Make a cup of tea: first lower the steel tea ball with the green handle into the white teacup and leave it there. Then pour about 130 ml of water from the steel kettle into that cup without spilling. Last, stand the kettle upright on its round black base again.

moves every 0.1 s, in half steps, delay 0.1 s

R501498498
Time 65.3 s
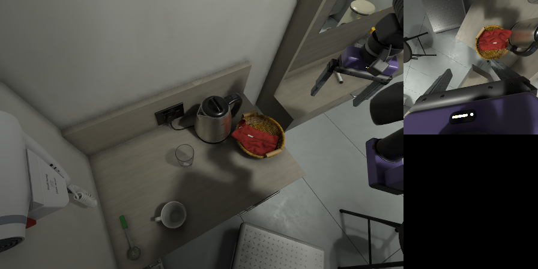C562 R600617345500600500405500531110e679564318

R495502497500502500500
R486508492502506501494
R472518484502514504500
R456530476502524504495
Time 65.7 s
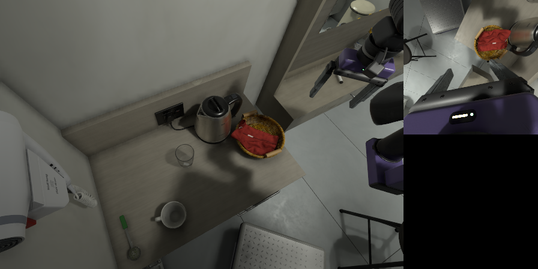C562 R596619343499600501407499536104e678564319

R439542469504530505500
R430550466503534506495e461506526
R426552464503536506500e455518534
R427552462502538508494
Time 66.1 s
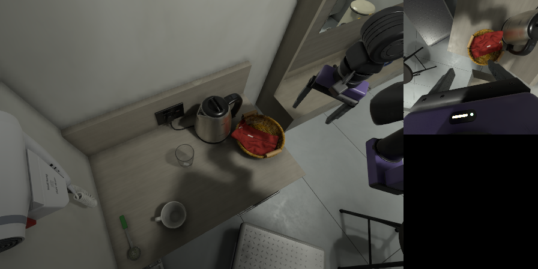C562 R582630336496600504419494558094e669565325

R427552462504538509500
R427552462504538509495
R426550461502536508500
R426550464501536510494
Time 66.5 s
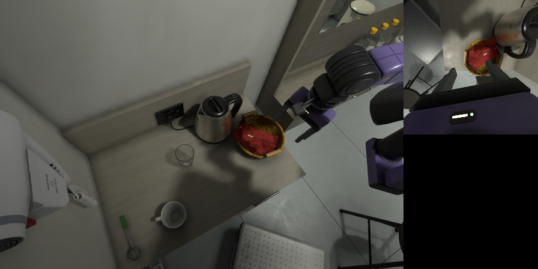C562 R566642328492599508438489578083e656566331

R426552464501536510500
R427552462501538510495
R427552462500538512500
R429550463500536512495
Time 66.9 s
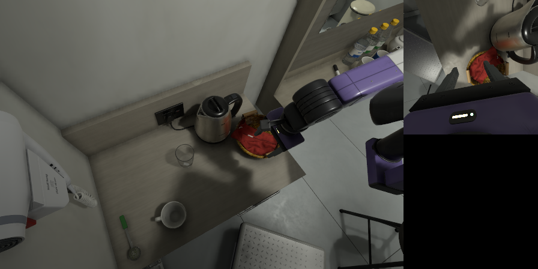C562 R550654321488599511463485592072e638570336

R426546464500536512500
R421542461500536512495
R418534459500536512500
R412524456500536512495
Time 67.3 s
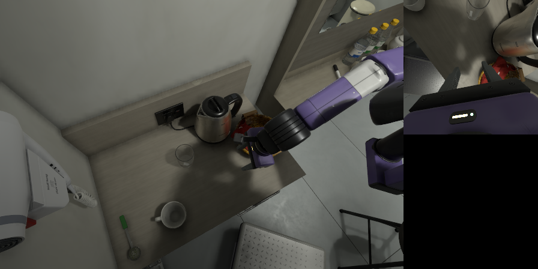C562 R532664312483597515490483598062e618577338

R409516453500534512500
R406512451497532512500
R431506464498524511500e429538486
R471500483500512504500e473542498
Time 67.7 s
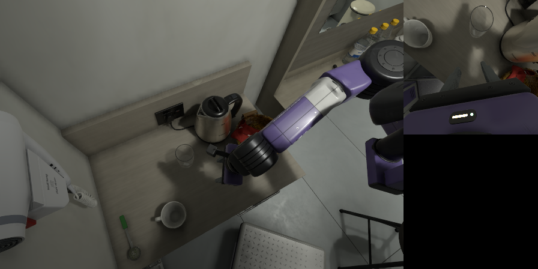C562 R514668303480596518514485598057e598583335

Re501540505
R499498497499500502495e504542505
R469502482500510504500e471542494
R429506463499524509491e430560477
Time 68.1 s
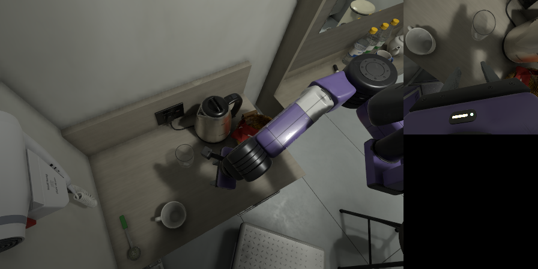C562 R510668301479596518519486597052e595592335

R407510452497532512500e413584463
R404512450497534512500e412588453
R404508450499532513500e412560444
R405510449499532513497
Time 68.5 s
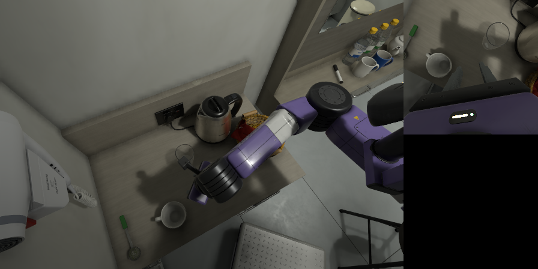C562 R489671291476595522543490590048e576608325

R406510451496532514500
R404510450495532516500
R403510452497532517500
R402510449497532517500
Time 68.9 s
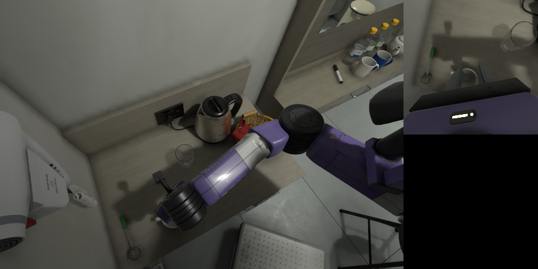C562 R469674281473593525564498577045e559612310

R404510450495530516500
R405512453495528516497
R416522462496524514500
R429530470497518512500
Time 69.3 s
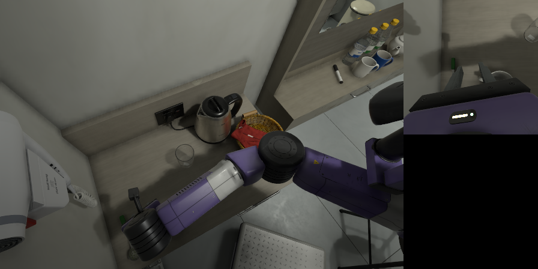C562 R449678271470591528579507561042e545614291

R450530482498510508500
R470524492
R487510499501500503500
R496500500
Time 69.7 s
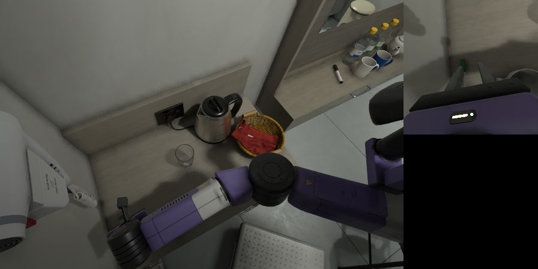C562 R441684269469590529581510557042e541616282

hold
hold
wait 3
R503494499
hold
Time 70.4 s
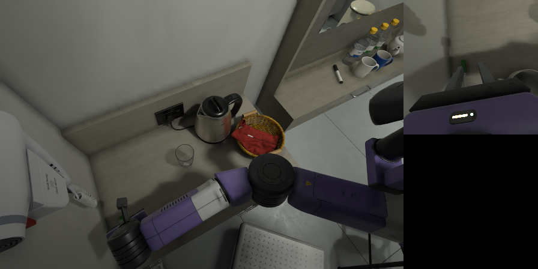C562 R441684269468590529581510557042e541616282

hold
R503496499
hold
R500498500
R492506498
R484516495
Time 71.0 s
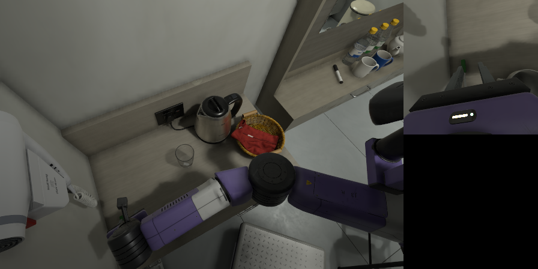C562 R441684269468590529581510557042e541616282

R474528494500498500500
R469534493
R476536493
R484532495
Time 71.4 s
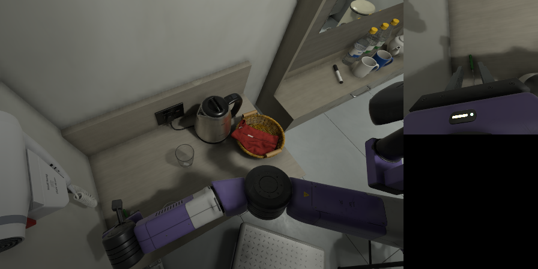C562 R435691268468590529581510558042e538618271

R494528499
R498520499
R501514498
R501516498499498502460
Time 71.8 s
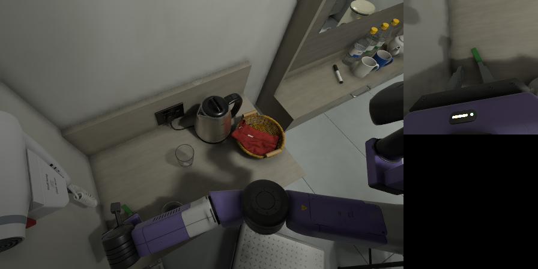C562 R433696268468590529581510558042e537620267

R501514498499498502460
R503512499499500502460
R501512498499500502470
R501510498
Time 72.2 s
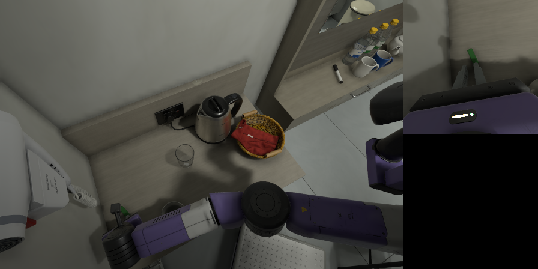C562 R433696268468590530581509558000e537620267

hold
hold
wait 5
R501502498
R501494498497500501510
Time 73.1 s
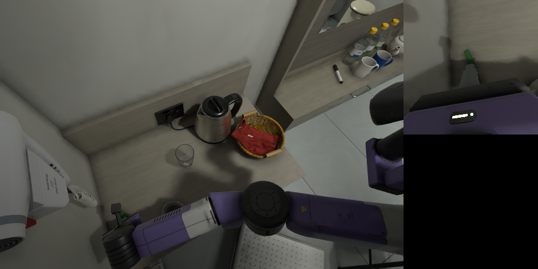C562 R433696268468590529581510558000e537620267

R500482500499496502508
R499472506499492502522
R494474515501486503500
R491482520502482501534
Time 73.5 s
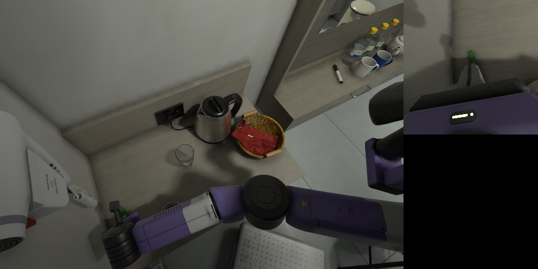C562 R432692269465590527577511563014e538619272

R490490522503478502500
R489494523502478504510
R492498518501482503500
R496496511502490501500
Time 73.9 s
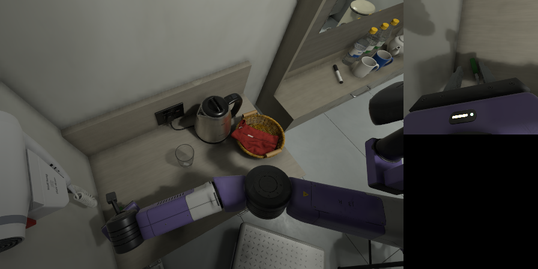C562 R430691274460589523566511574046e540619277

R500496504502496501500
R500496500500498500500
hold
hold
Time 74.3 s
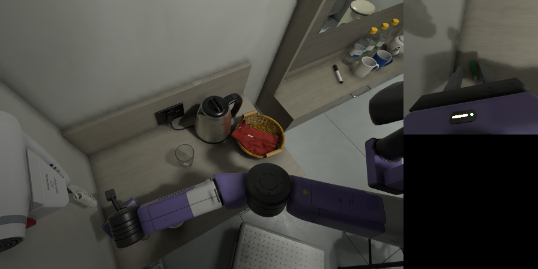C562 R429691275460589522565510576046e540618277

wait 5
R504502500
R506506501
R508512502
R508514502500502500500
